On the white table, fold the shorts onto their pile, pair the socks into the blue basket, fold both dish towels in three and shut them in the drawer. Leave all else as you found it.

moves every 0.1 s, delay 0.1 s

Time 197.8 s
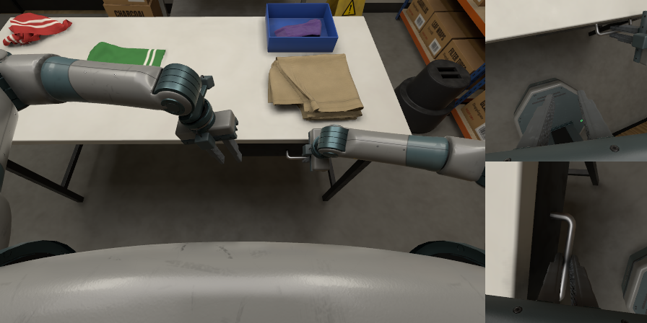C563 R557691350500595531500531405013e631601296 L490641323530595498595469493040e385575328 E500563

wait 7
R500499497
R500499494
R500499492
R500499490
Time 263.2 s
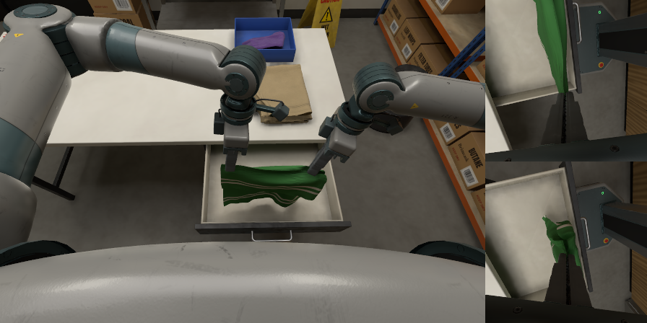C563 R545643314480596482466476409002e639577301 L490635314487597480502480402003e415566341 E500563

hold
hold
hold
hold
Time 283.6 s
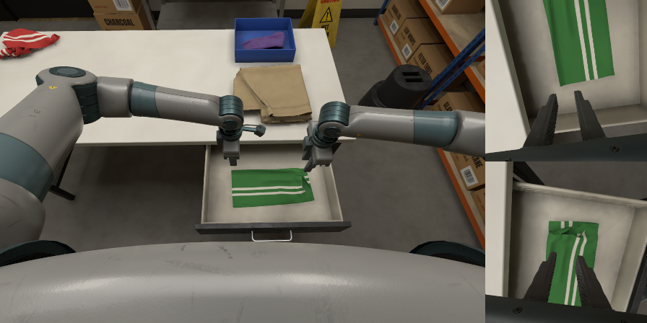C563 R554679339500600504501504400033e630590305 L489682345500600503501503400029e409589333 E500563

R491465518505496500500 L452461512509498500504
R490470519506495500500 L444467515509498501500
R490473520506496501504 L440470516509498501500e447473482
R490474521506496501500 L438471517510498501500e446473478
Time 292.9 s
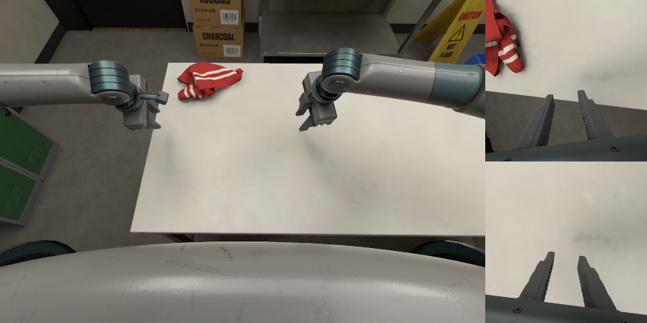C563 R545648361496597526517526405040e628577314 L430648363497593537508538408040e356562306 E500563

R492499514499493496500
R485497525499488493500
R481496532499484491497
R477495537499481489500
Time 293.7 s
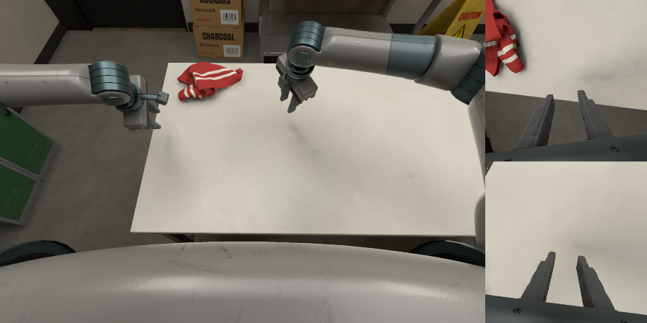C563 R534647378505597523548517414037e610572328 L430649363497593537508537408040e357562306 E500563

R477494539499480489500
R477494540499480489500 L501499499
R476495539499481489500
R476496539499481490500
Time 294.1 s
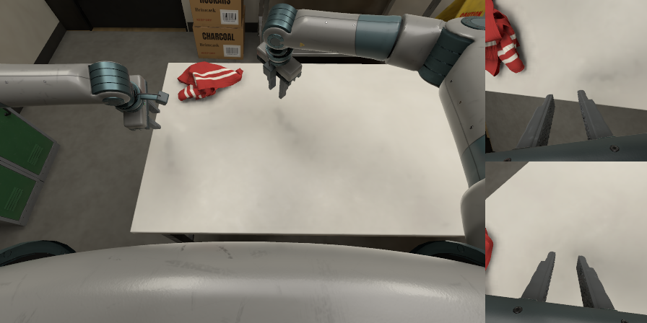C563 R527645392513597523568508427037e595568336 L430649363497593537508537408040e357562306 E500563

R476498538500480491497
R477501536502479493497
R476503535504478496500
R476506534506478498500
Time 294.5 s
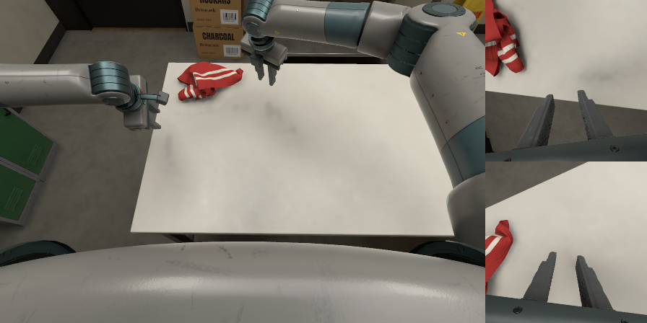C563 R519645404517595526583500444034e580565341 L430649363497593537508537408040e357562306 E500563

R476508533506478499500
R476509533506478499500
R475509532506478499500
R475509532506478499500
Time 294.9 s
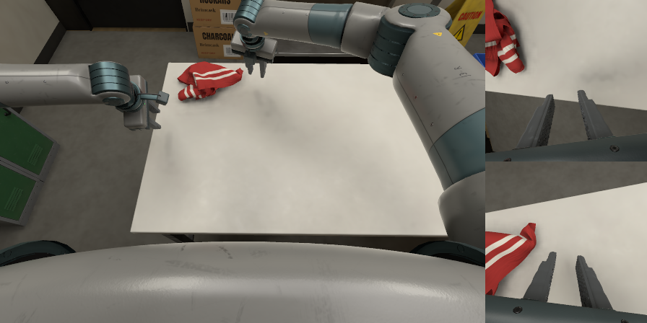C563 R511648416511593535594501467034e571566343 L430649363497593537508538408040e357562306 E500563

R475509532506478499497
R475509532506478499497
R476509530505478499500
R480507525505481499500
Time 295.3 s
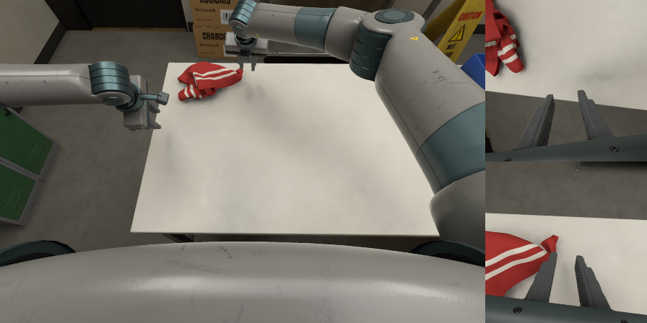C563 R502651426503591542600501491031e563569343 L430649363497593537508538408040e357562306 E500563

R485505519504486499500
R491502511503491500500
hold
hold
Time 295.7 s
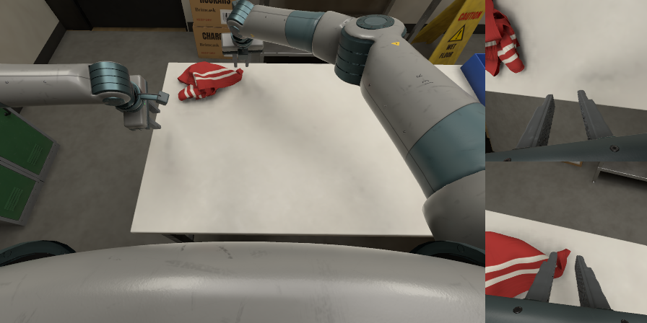C563 R497653433497589545600500507031e557571342 L430649363497593537508537408040e357562306 E500563

hold
hold
R501502500
R500506502
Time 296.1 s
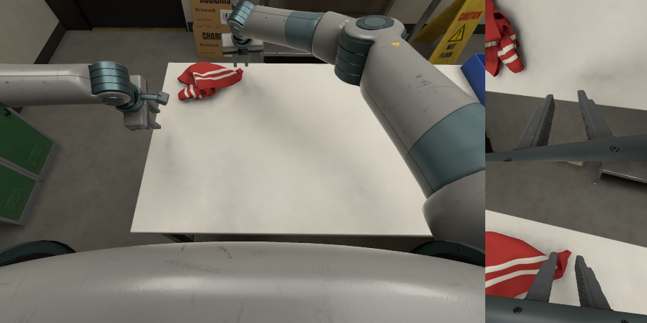C563 R497653433497589545600500508031e556571342 L430649363497593537508538408040e357562306 E500563

R500511504
R499515506
R500517506500501500500
R499517506
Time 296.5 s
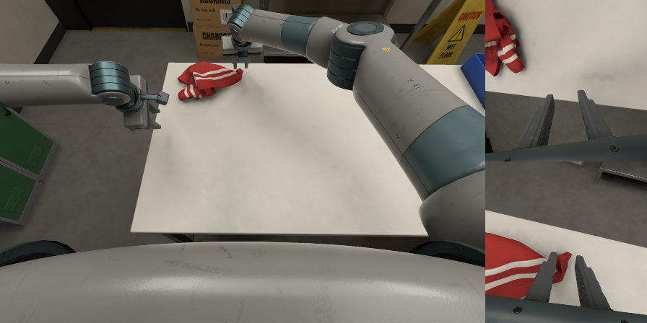C563 R497658435497589545600500508031e553573342 L430649363497593537508537408040e357562306 E500563

R500518505
R500518503
R501515501
R501511499
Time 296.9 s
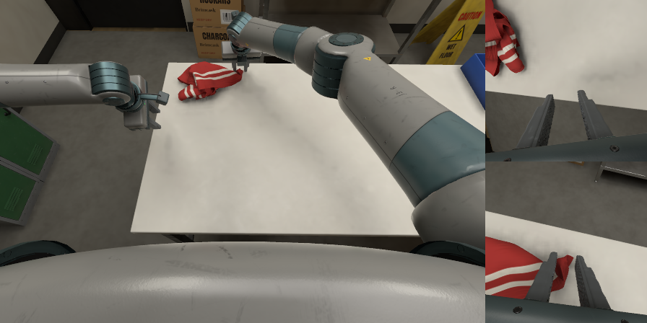C563 R496664437497589545600500507031e547578340 L430649363497593537508537408040e357562306 E500563

R502507499
hold
hold
hold
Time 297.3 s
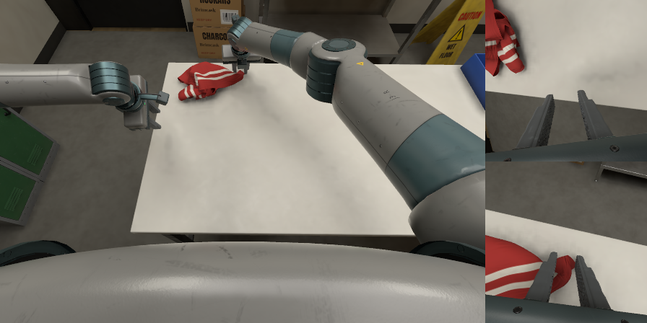C563 R496667437497589545600500507031e544580339 L430649363497593537508538408040e357562306 E500563

hold
R501498498501500500490
R501498498501500500490
R501498498500500500490
R501499498500500500490
R501499498500500500490
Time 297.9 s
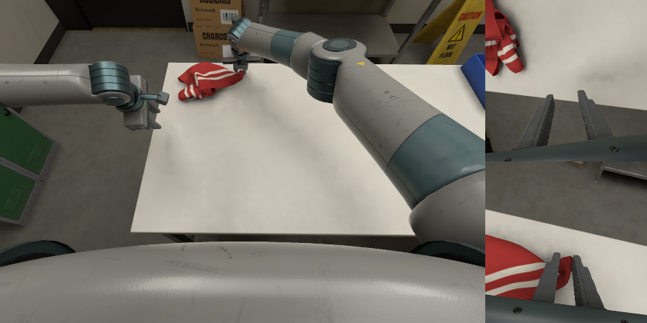C563 R496667437497589545600500507021e544580339 L430649363497593537508537408040e357562306 E500563

R501499497500500500494
R501498497500500500494
hold
hold
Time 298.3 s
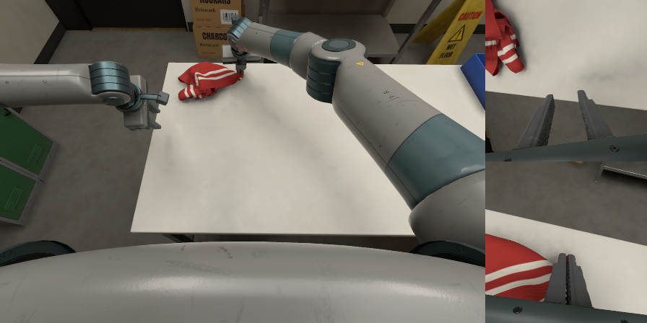C563 R496667437497589545600500507003e544580339 L430649363497593537508537408040e357562306 E500563

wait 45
R502498498
hold
hold
R501487496502500501500
R499476494503500501500
R498461489505500501500
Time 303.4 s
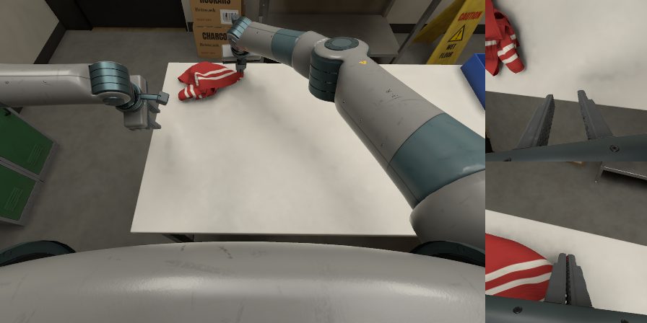C563 R496665437497589546600500507003e545579339 L430649363497593537508537408040e357562306 E500563

R496452484506500501500
R495445479506500501500
R494444475506500501500
R494444472505501500500
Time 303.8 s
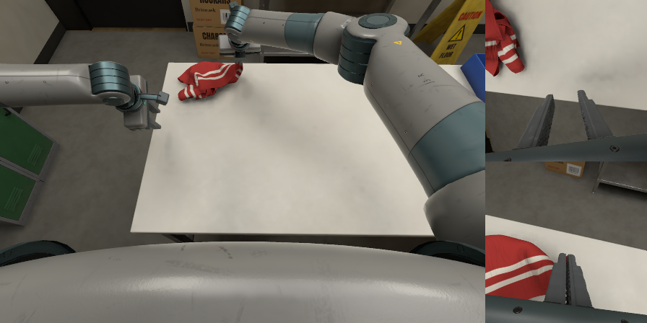C563 R495652433496586551600500507003e558571342 L430649363497593537508537408040e357562306 E500563

R494445471505501500500
R493446471505501500500e518474502
R493446471505501501500
R493445471505501501500
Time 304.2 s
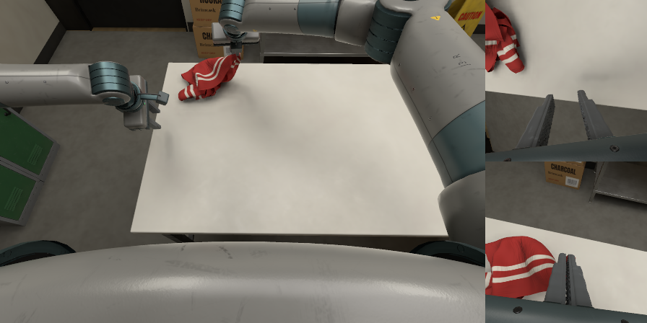C563 R492632423497582557600500506003e567560344 L430649363497593537508537408040e357562306 E500563

R493445470505501500500
R494445470505501500500
R496445471505501500500
R499446471505501500500
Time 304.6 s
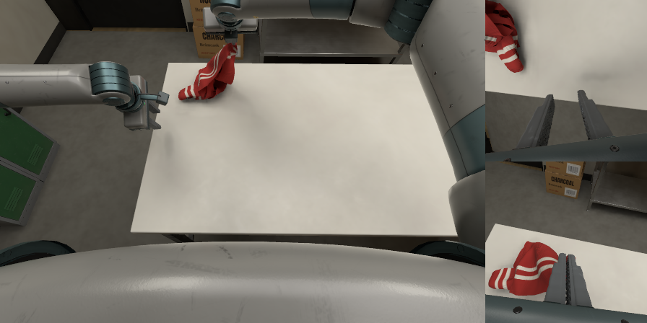C563 R490615414497578562600500505003e571551344 L430649363497593537508537408040e357563306 E500563

R503446472505501500500
R506446472504501500500
R509445472504501500500
R511445471504502500500
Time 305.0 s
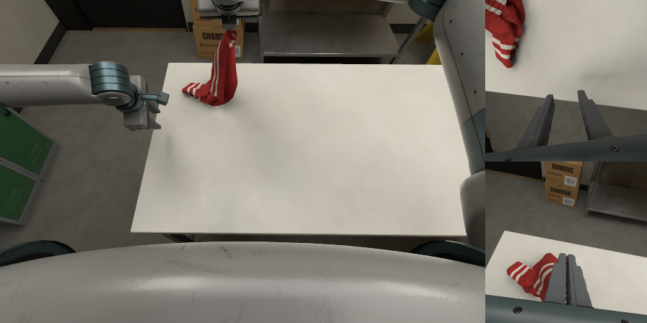C563 R490600406497575566600500504003e575540343 L430649363497593537508537408040e357563306 E500563

R512446471504502500500
R512445472504502500500
R512445472504501500500
R513445472504501500500
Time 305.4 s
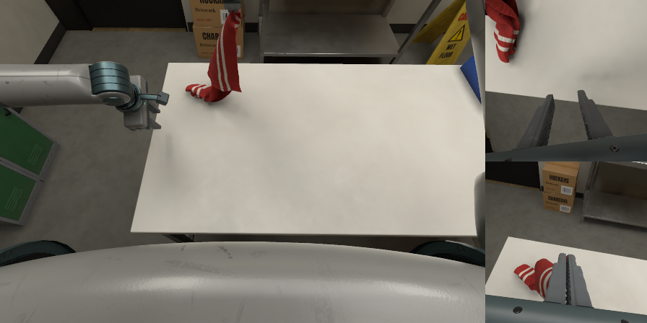C563 R493580396498571570600500502003e579529342 L430649363497593537508537408040e357563306 E500563

R513446472504501500500
R513446472505502500500
R513446472505502500500
R514446472505502500500
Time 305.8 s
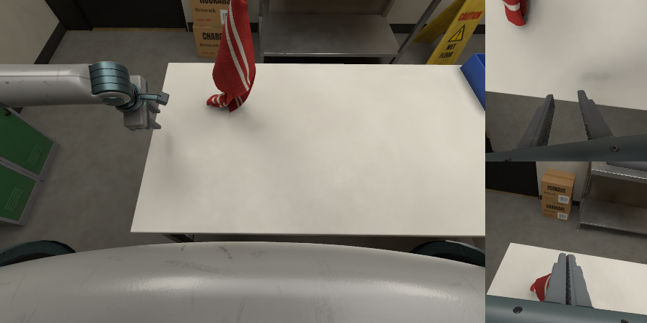C563 R497562388499567574600500501003e582518338 L430649363497593537508537408040e357563306 E500563

R515446472504501500500
R517447471
R519448471
R521449471
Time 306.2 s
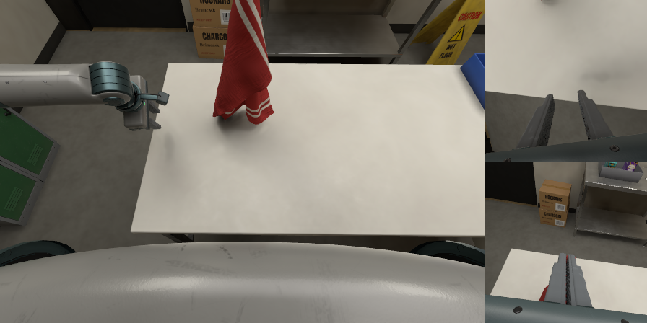C563 R501547380500564576600501500003e586507333 L430649363497593537508537408040e357563306 E500563

R522449472e519462473
R523450472e520460469
R523451472
R520458475
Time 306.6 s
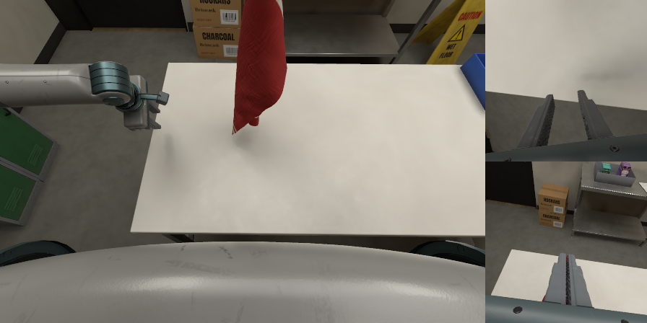C563 R508529370500564577600500500003e592495325 L430649363497593537508537408040e357562306 E500563

R516468481
R510480489
hold
hold
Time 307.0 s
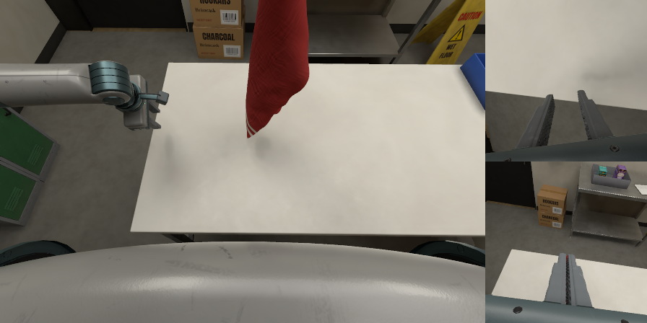C563 R513519365500564577600501500003e597488319 L430648363497593537508538408040e357562306 E500563

hold
hold
hold
hold
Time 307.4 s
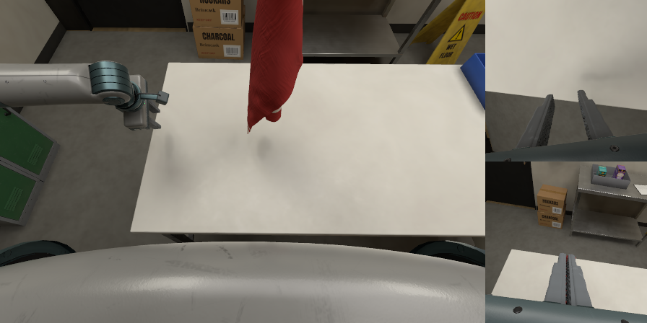C563 R513518364500564576600500500003e597488318 L430649363497593537508537408040e357562306 E500563

R501500499
hold
hold
hold
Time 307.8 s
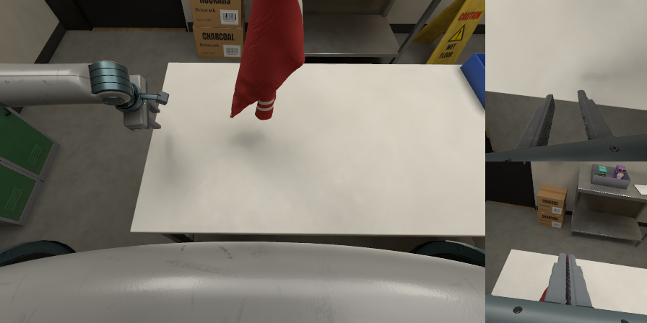C563 R513519365500564576600500500003e597488318 L430649363497593537508537408040e357562306 E500563

hold
hold
hold
hold
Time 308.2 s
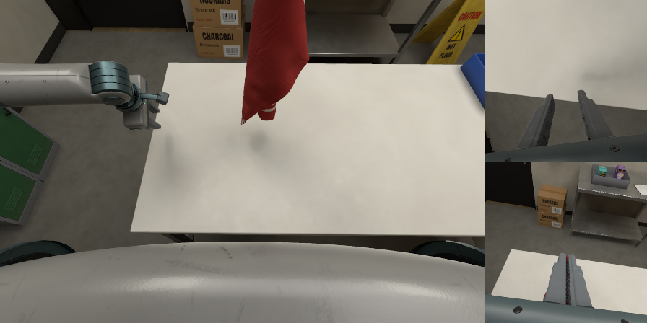C563 R513519365500564576600500500003e597488318 L430649363497593537508537408040e357562306 E500563

hold
hold
hold
hold
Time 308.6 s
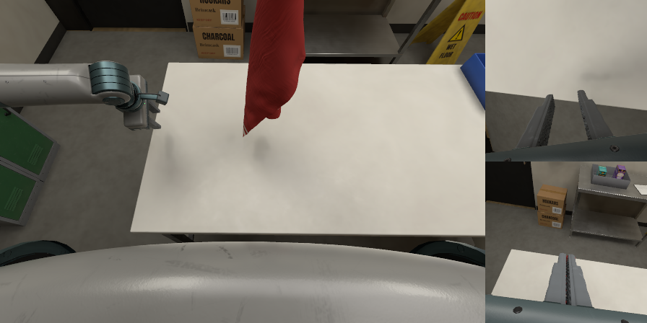C563 R513519365500564576600500500003e597488318 L430649363497593537508537408040e357562306 E500563

hold
hold
hold
hold
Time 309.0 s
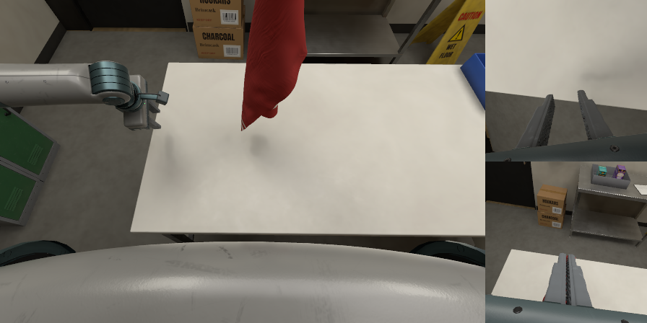C563 R513519365500564576600500500003e597488318 L430649363497593537508537408040e357562306 E500563

hold
hold
hold
hold
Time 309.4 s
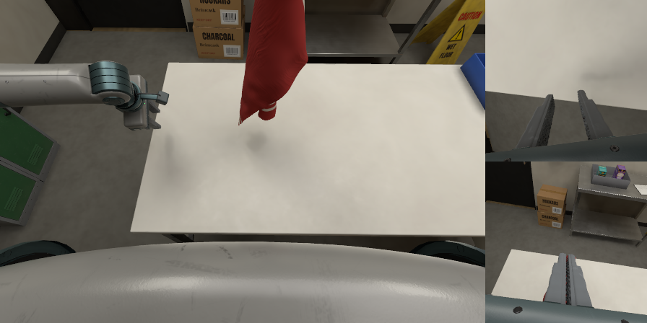C563 R513519365500564576600500500003e597488318 L430649363497593537508537408040e357562306 E500563

hold
hold
hold
hold
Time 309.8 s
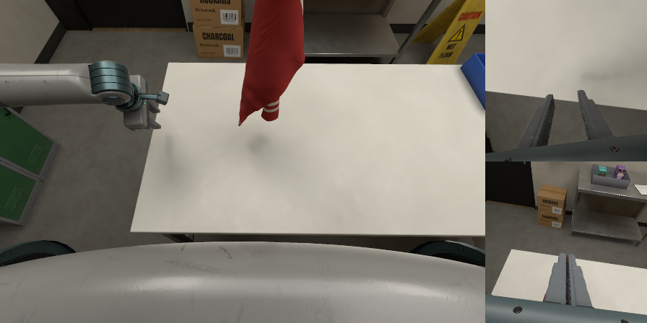C563 R513519365500564576600500500003e597488318 L430649363497593537508537408040e357562306 E500563

hold
hold
hold
hold
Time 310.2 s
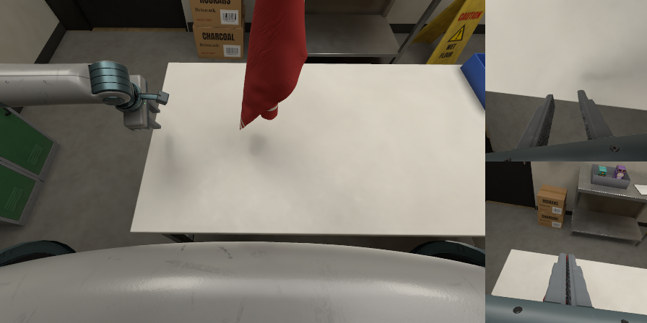C563 R513519365500564576600500500003e597488318 L430649363497593537508537408040e357562306 E500563

hold
hold
hold
hold
